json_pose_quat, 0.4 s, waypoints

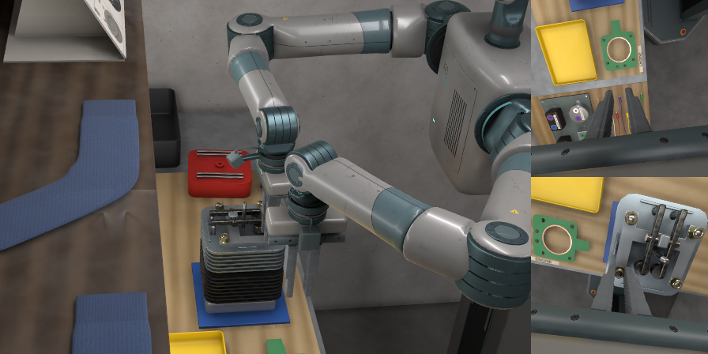R 496 52 236, 0 0 -100, 5 -100 0, 16. L 496 338 340, 0 0 -100, -100 0 0, 22. Base. Camera 796 1455 1394, -16 -80 -58, -99 15 6
{"right": {"position": [0.496, 0.052, 0.236], "rotation": [0.001, -1.000, -0.027, -0.001], "gripper": 0.016}, "left": {"position": [0.496, 0.338, 0.340], "rotation": [0.002, -0.706, 0.709, 0.000], "gripper": 0.022}, "base": [0.000, 0.000, 0.000]}

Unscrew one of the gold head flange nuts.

{"right": {"position": [0.495, 0.052, 0.236], "rotation": [0.004, -0.838, -0.545, 0.001], "gripper": 0.000}, "left": {"position": [0.496, 0.337, 0.340]}}
